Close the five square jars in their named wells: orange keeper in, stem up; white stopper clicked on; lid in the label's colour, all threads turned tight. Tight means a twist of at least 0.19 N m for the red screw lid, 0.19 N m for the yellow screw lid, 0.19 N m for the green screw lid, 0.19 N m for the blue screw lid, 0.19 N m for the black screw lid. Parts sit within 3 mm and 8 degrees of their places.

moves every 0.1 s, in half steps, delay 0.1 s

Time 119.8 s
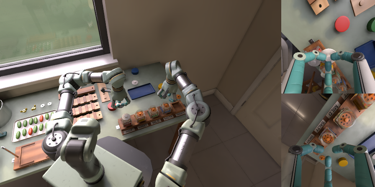C550 R547695412501600500446501584025t500479632i517510632m482510632e561636343 L480697400499600500473500596013t500515632i512493632m488493633e418656412

L631490463500538498500
L597504473500530498500
L561518482500520500500m505502497
L528518491500510498500
hold
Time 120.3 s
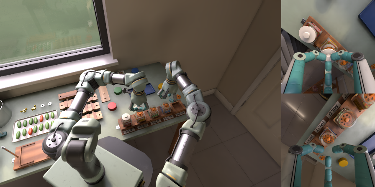C550 R547695412501600500446501584025t500479632i517510632m482510632e561636343 L503698394499600500496500600013t500515632i512493632m488493633e438655411

Lm504502497
hold
hold
hold
hold
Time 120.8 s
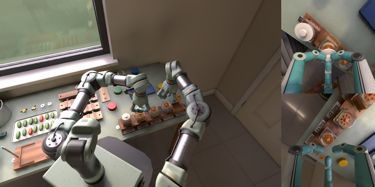C550 R547695412501600500446501584025t500479632i517510632m482510632e561636343 L504698394500600500497500600013t500515632i512493632m488493632e438656411

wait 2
L498498498
R498498498
hold
L498498498
R498496496
hold
L500500498
R500498496 L500508498
L500520498502500500500
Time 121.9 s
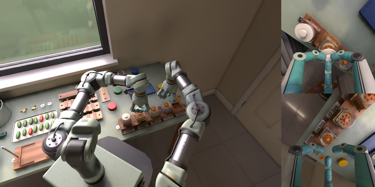C550 R546694412501600500446501584025t500479632i517510632m482510632e561636343 L504699394500600500497500600013t500515632i512493632m488493632e437656411

L498526498
L498528498
L498524498
L500520498
L500510498
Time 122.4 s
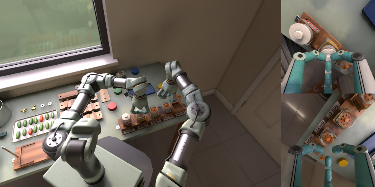C550 R546695412501600500446501584025t500479632i517510632m482510632e561636343 L503705394500600501497499600013t500515632i512493632m488493632e437660411

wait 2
Lt500497498i495504496m506503497
Lt500496498i494504496m507504496
L500502498
L500506498
L500512498
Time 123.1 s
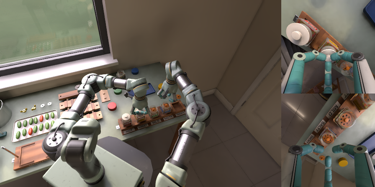C550 R547695412501600500446501584025t500479632i517510632m482510632e561636343 L504706394500600501497499600013t500515632i512493632m488493632e437661411

L498516498t500497498m505503497
L498518498t500496498
L498522498i493504496m506503497
L498524498
L498526498m507504497
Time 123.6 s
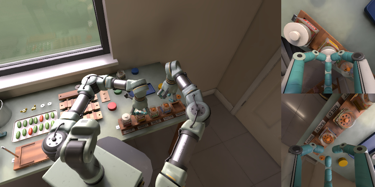C550 R546694412501600500446500584025t500479632i517510632m482510632e561636343 L504707394501600501497499600013t500516631i512493631m488493631e437662411

L498526498
L498528498
hold
L498530500
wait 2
L498516498t500498500i496502499m504502499
L498506498t500500501i499500500m501500500
L498498498t500502500i501499500m499499500
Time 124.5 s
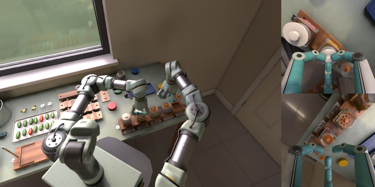C550 R546695412501600500446501584025t500479632i517510632m482510632e561636343 L504707394501600501497499600013t500516630i513493630m488493630e437662411

L498488498t500503500i503499500m498499500
L498470496t500504500i503499500m497499500
L494452498500496500500t500501500i500501500m500501500
L480444505500486500500t500508501i507496501m491495501
L462448517500474500500t500514505i515491507m484491507
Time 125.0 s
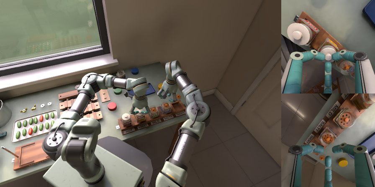C550 R546695412501600500446501584025t500479632i517510632m482510632e561636343 L503702394500600501496499600019t500519630i515492630m486492630e436657411

L441470528498464500500t500518511i521487515m479488514
L427490536498460500500t500518514m483490514
L419506542498456500500
L417510544500454500500i504498503m496497503
L417512542500454500500
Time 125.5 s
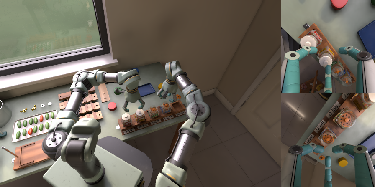C550 R546695413501600500446501584025t500479632i517510632m482510632e561636343 L487699403501600500465500594069t500542646i537479645m463479646e420657412

L417512542498454502500
L419512542498456502500
L419512542500456502500
L419512542500454500500
L419514542500454500500e424526482
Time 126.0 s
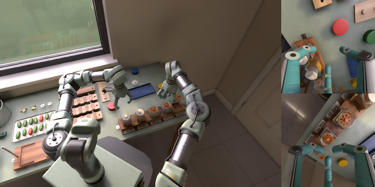C550 R546695413501600500446501584025t500479632i517510632m482510632e561636343 L471702411500600499438501579070t500543646i538479646m463478646e401661410

L423526538500456500500
L431542532500460502500
L453550523500468502500
L474548513500478502500
L492532504
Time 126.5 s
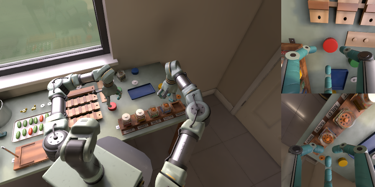C550 R546695413501600500446501584025t500479632i517510632m482510632e561636343 L456711419500600499417501555070t500543646i538479646m463478646e389668406

L498516498
hold
hold
hold
hold
hold
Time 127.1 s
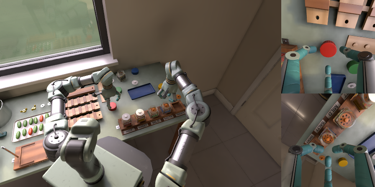C550 R546695413501600500446501584025t500479632i517510632m482510632e561636343 L456713420500600499416501554070t500543646i538479646m463478646e389669406

L502496498
hold
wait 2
L502516496
L502536496502500500500
L502552496
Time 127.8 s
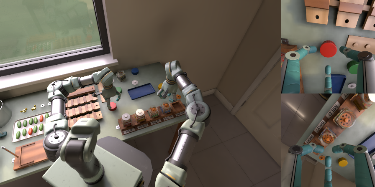C550 R546695412501600500446501584025t500479632i517510632m482510632e561636343 L456716419500600499416501554070t500543646i538479646m463478646e389671406

L500552498t500497496i496502495m503502495
L500544498t500496494i495502494m504503494
L500534498t500496494i496502494m504502494
L500520498t500495494i496502494m504502494
Lt500496495i496502494m504502494
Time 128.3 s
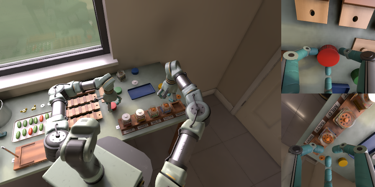C550 R546695413501600500446501584025t500479632i517510632m482510632e561636343 L456725420500600499416500554059t500538639i532481639m468481639e388676404

Li496502494m504502494
L500496496502500500500t500497500i497502500m503502500
Lt500493502i489506498m511506498
Lt500486499i482511495m518511495
L500494498t500483496i479512491m521512491
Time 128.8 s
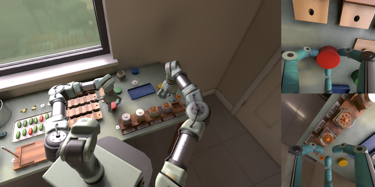C550 R546695412501600500446501584025t500479632i517510632m482510632e561636343 L456725420500600500416500554052t500535640i529484637m471484636e388677404

L502478498i480511491
L502458498
L504428494500496500500t500483493
L510406486500488500500
L531402461500478500500
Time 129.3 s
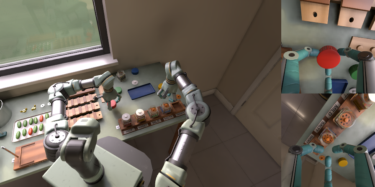C550 R546695413501600500446501584025t500479632i517510632m482510632e561636343 L457715419500600500415500552052t500535640i529484637m471483636e389671406

L552412431500470500500e555454523
L568424410500464500500e571454526
L575430402500460500500e585454524
Re494504506 L577432400498460500500e595454521
L577434402498460500500e606462517
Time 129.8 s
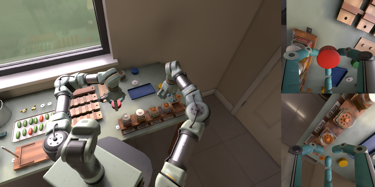C550 R546694413501600500446501584025t500479632i517510632m482510632e561636343 L470698402500600500404500528052t500535640i529484637m471483636e405661411

L570454406498462500500t500482492i481510492m519511491e606480511
L562476416500464500500
L544504441500472500500
L525526467
L508526486498492500500
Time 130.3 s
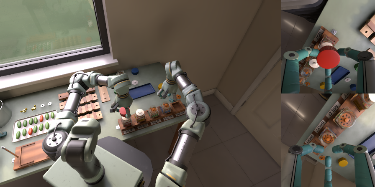C550 R547695412501600500446501584025t500479632i517510632m482510632e561636343 L482695386500600500400500505052t500535640i529484637m471483636e423660412

hold
hold
L500498498500500498500
hold
hold
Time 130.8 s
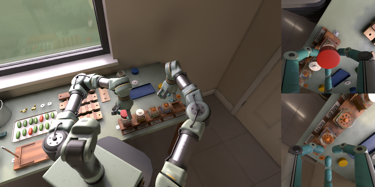C550 R546695412501600500446501584025t500479632i517510632m482510632e561636343 L483697386500600499400500503052t500535640i529484637m471483636e423662412

L502510498500500502500
L502520498
L502530498
L500530498502500502500t500482491i481510492m518512492
L500526498
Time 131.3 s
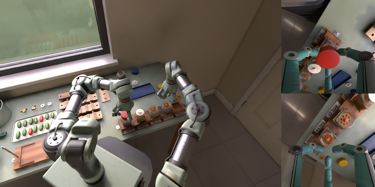C550 R546695412501600500446501584025t500479632i517510632m482510632e561636343 L483702386499600500400499503052t500534640i529483637m471483636e423665412

L500520498
L500512498
hold
hold
L500504498
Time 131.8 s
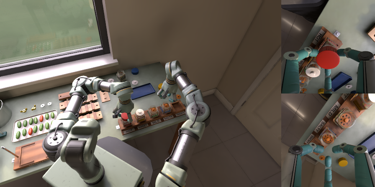C550 R546694412501600500446501584025t500479632i517510632m482510632e561636343 L483704386498600500400498503052t500533638i529482637m471482637e423666412

hold
L500504498498508500500
L500504498498544500500
L500504498500586498500
L500502498500618498500
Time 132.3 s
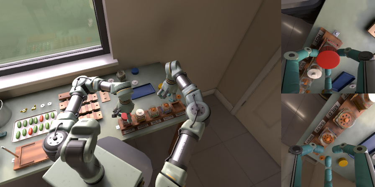C550 R546695412501600500446501584025t500479632i517510632m482510632e561636343 L483704386499600500406499533052t500534638i528483637m470483637e422665412

L500500496500630500500m520511491
L500500496500634500500
L500500496500634500500
L498500496500634500500
L500500496500634500500
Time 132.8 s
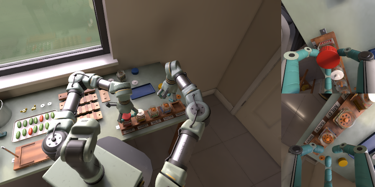C550 R546695413501600500446501584025t500479632i517510632m482510632e561636343 L482705386499600501467499594052t500534639i529483637m470483637e419657412

L500500496500634500500
L500500498500634500500
L500500498502634500500
L498500498502634500500
L498500498500634500500
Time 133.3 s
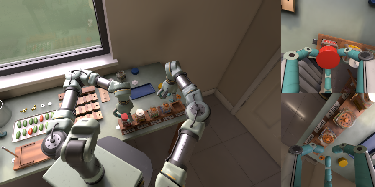C550 R546695412501600500446501584025t500479632i517510632m482510632e561636343 L482705386501600501562499579052t500534639i529483637m470483637e418649412

L498500498500634500500
L500500498500634500500
L500500498500634500500
L500500498500632500500
L500500498500632500500
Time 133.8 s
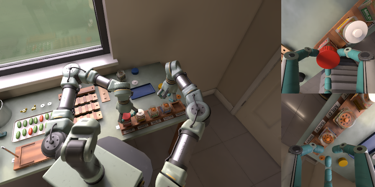C550 R546695412501600500446501584025t500479632i517510632m482510632e561636343 L482705387501600500600499490052t500534639i529483637m470483637e416643411

L500500498500632500500
L500500498500634498500
L500500500500634498500
L500500500500632500500
L500500500500632500500
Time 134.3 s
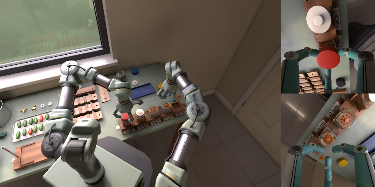C550 R546695412501600500446501584025t500479632i517510632m482510632e561636343 L483705387501600499545499411052t500534639i529483637m470483637e417638410

L502500498500632500500
L502500498500634500500
L502500498500632500500
L502500498500632500500t500482492i482510493m520511492
L502500498500626500500
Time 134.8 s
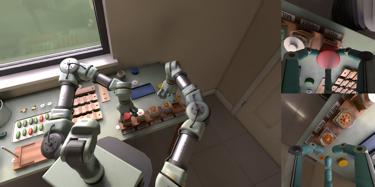C550 R546695412501600500446501584025t500479632i517510632m482510632e561636343 L483705386499600499442499419052t500534639i529483637m470483637e418633409

L502500498500590500500
hold
hold
hold
hold
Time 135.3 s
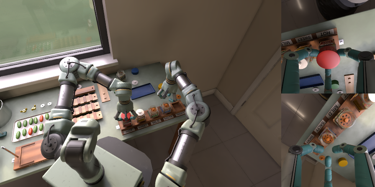C550 R546695412501600500446501584025t500479632i517510632m482510632e561636343 L483705386499600499420499440052t500534639i529483637m470483637e418631408

Lt500485493i486508495m516508494
L502498500500498500500t500495499i495503499m506503499
L502494500500490500500t500501501i500500501m500500501
L502492500500476500500t500502503i501499503m498499503
L500492498500446500500t500502504i502498505m497499505
L500494498500414500500t500503505i502498506m497498506
L500496498502388502500t500502503i502498504m498499503
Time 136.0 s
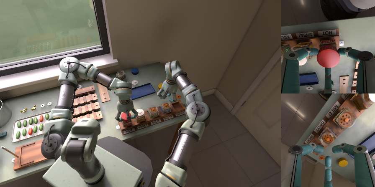C550 R546695413501600500446501584025t500479632i517510632m482510632e561636343 L483704387499600499440499420060t500538643i532481642m467481642e418632408

L500496498502372502500t500502502
L500498496502364502500t500502500i501500500m499500500
L500498496502360500500t500502499i502500499m499499500
L500498496502360500500
L498498498500360500500i502499500m499499500
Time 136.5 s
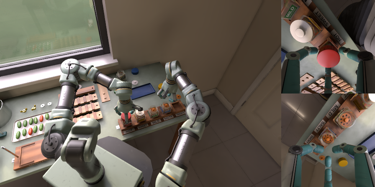C550 R546695412501600500446501584025t500479632i517510632m482510632e561636343 L483704386499600499535500406065t500541644i534480644m465480643e418636410

L498498498500360500500
L500498498500360500500
L500496496502360502500
L500498496502360502500
L500496496502360500500
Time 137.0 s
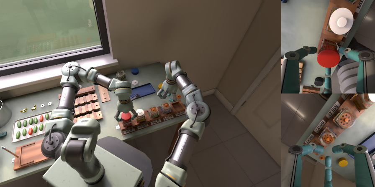C550 R546695412501600500446501584025t500479632i517510632m482510632e561636343 L483704386500600499599500484066t500541644i535479644m465480643e417642411

L500498498500360500500
L500498498500360500500
L500498498500360500500
L500498496502360500500e508540504
L500498496500360500500t500498497i497502495m503502495
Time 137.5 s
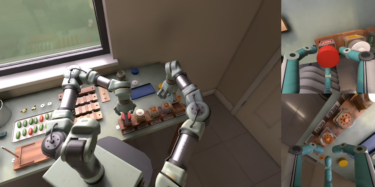C550 R546695412501600500446501584025t500479632i517510632m482510632e561636343 L483704387501600499562500578066t500541644i535479644m465480643e417648412

L500498496500360500500t500496494i496502494m504502494
L500498498500368500500t500496494i496502494m504502494
L500498496500408500500t500496494i496502494m504502494
L500498498500452500500i496502494m499500501
L500496498t500498498i500500501
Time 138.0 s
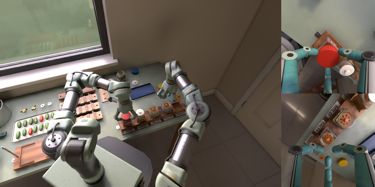C550 R546695412501600500446501584025t500479632i517510632m482510632e561636343 L483705386501600500485500599056t500536637i531482636m469481636e418655412

Lt500495502i493504499m508506498
Lt500489501i485509496m518511491
Lt500484497i478513489m523514486
Lt500484495m521512488
L502498496500502500500t500483494m520511490
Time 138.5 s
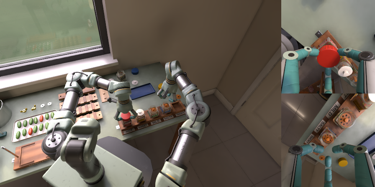C550 R546695413501600500446501584025t500479632i517510632m482510632e561636343 L482704387501600500484500599052t500535639i529484636m471483637e418655412

L502498496500536500500i480510490
L502498496500578500500
L500496498500612500500m520512490
L500498496500626500500
L500498498500630500500
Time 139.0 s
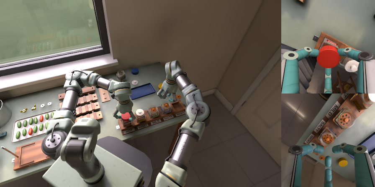C550 R546695413501600500446501584025t500479632i517510632m482510632e561636343 L483705387500600500539499592052t500534639i529483636m470483637e418651412

L500498496498630500500
L500498496498630500500
L500498498498630500500
L500498498500630500500
L500496498500630500500
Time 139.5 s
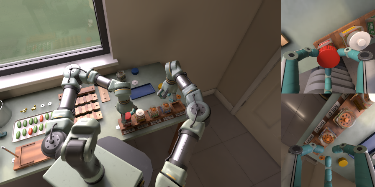C550 R546695412501600500446501584025t500479632i517510632m482510632e561636343 L483705387501600500600499510052t500534639i529483636m470483637e417644411

L500496496500630502500
L500498496500632502500t500483493i481512491m521511490
L500498496500632502500
L498498498500630500500
L498498498500630500500
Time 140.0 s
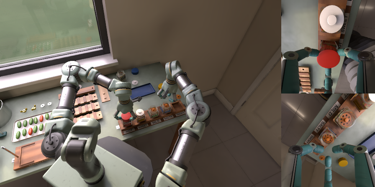C550 R547695412501600500446501584025t500479632i517510632m482510632e561636343 L483705386500600499570500429052t500534639i529484636m470483637e417639410

L500498498500628500500
L500496498502608502500
L500496500502582500500
L500496500502562500500t500483492i481512491m520511491
L500496500502554500500
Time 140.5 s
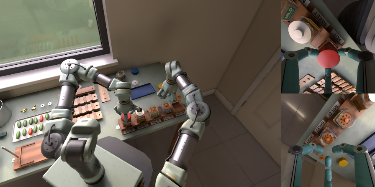C550 R547695412501600500446501584025t500479632i517510632m482510632e561636343 L483705386500600499502499400052t500534639i529484636m470483637e417635409

L500496498502550500500
L500496498502548500500
L500496498502548500500
L500496498502550500500
L502496498502550500500
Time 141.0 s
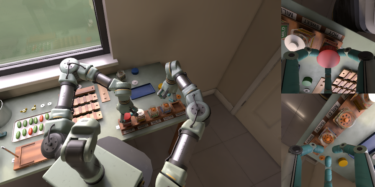C550 R546695412501600500446501584025t500479632i517510632m482510632e561636343 L483705386500600500465500406052t500534639i529483637m470483637e418633409

L502496498502550500500
L500496498502550500500
L500496500500550500500
L500496500500542500500
L500498498500496500500t500482492i484514491m522509490
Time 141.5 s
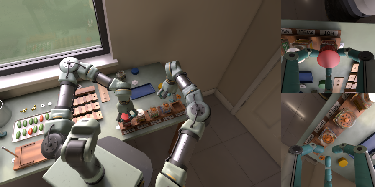C550 R547695412501600500446501584025t500479632i517510632m482510632e561636343 L483705386499600499434499425052t500534639i527482637m469484638e418632408

hold
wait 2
Li481512491m519512491
Lt500485494i483510493m516510493
Lt500493498i493504498m507504498
L500494498t500501501i500500501m500500501
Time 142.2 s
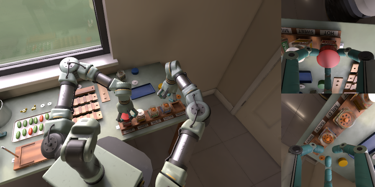C550 R546695412501600500446501584025t500479632i517510632m482510632e561636343 L483705386500600499441499419052t500534639i530484637m471482638e418632409

Lt500501502i501500503m499499503
L500492496t500503504i502499504m498499504
L500476496t500503504i503499505m498498505
L500456496t500503503i503499504m498498504
L500420498500488500500t500502502i501499503
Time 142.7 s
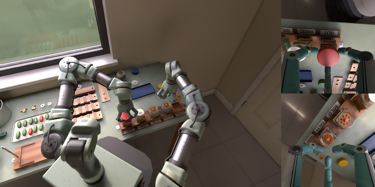C550 R546695413501600500446501584025t500479632i517510632m482510632e561636343 L483700386500600500441500419062t500539644i535482643m467479644e417630408

L500390498500474500500t500502501i501499501m499500500
L500364498500460498500t500502500i501498500m498501500
L500350496500452498500
L500344496500450498500t500501499m498500500
L500342496500448498500
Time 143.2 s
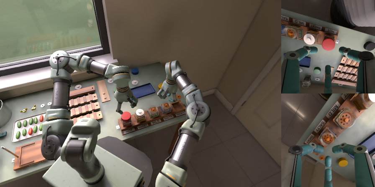C550 R546695412501600500446501584025t500479632i517510632m482510632e561636343 L483674387501600500465500406065t500541644i535480644m465480644e414615401

L500342496498448500500
L500342496498448500500i500499500
L498342498498444500500
L496344502498440498500t500503503i503498503m497499503
L480370515498420498500t500511503i510494503m490494503
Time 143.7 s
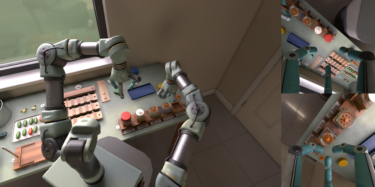C550 R546695412501600500446501584025t500479632i517510632m482510632e561636343 L482639387502600499506499400068t500542644i536479644m464479644e413597389

L459406535496400498500t500519502i517490502m483490502
L439464554494382498500t500524501i521488501m479488501
L424514568494374496500t500522500i519489500m481489500
L416556576492372498500
L414576580492372498500
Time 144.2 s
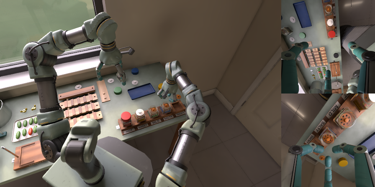C550 R546695412501600500446501584025t500479632i517510632m482510632e561636343 L470632399506600498579494440125t500571647i561465647m439465647e401598387

L412586580490372498500
L414586578488372498500e419574522
L412586578488372498500
L414584576486372500500
L412586578486372500500
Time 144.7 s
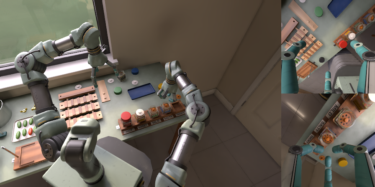C550 R546695412501600500446501584025t500479632i517510632m482510632e561636343 L451652417511599496594491532129t500573647i562464647m437464647e383614392

L412586578484372500500
L412586580482372500500
L414584578482372500500
L414584578480372499500
L412584578480372501500
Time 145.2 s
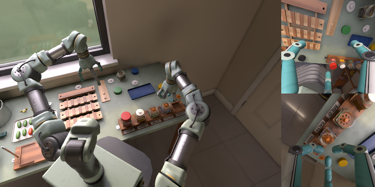C550 R546695413501600500446501584025t500479632i517510632m482510632e561636343 L432671435516599495526501596129t500573647i562464647m437464647e371631392

L412586578480374501500
L412586578478374501500
L412586578478374501500
L412584580476374501500
L416580574476380501500e519534523
